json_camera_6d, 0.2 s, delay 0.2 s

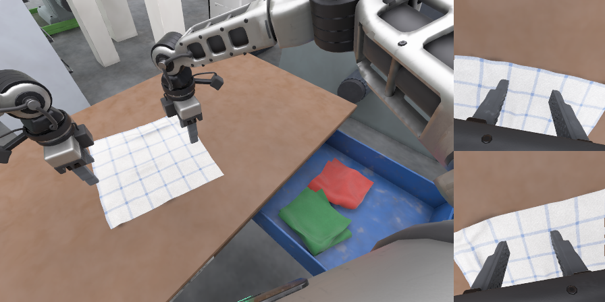R -102 -55 563, 1 62 79, 50 68 -54, 55. L -316 42 487, 0 61 79, -50 -69 53, 55. Base. Head -19 52. Camera 1331, 0 -61 -79
{"right": {"position": [-0.102, -0.055, 0.563], "rotation": [0.869, -0.393, 0.301, 0.495, 0.683, -0.537], "gripper": 0.055}, "left": {"position": [-0.316, 0.042, 0.487], "rotation": [-0.868, 0.389, -0.307, -0.496, -0.686, 0.532], "gripper": 0.055}, "base": [0.000, 0.000, 0.000], "head": [-0.330, 0.909]}

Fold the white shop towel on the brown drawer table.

{"right": {"position": [-0.107, -0.044, 0.613], "rotation": [0.869, -0.393, 0.301, 0.495, 0.684, -0.536], "gripper": 0.056}, "left": {"position": [-0.317, 0.050, 0.539], "rotation": [-0.869, 0.389, -0.307, -0.495, -0.687, 0.532], "gripper": 0.055}, "base": [0.000, 0.000, 0.000], "head": [-0.329, 0.908]}
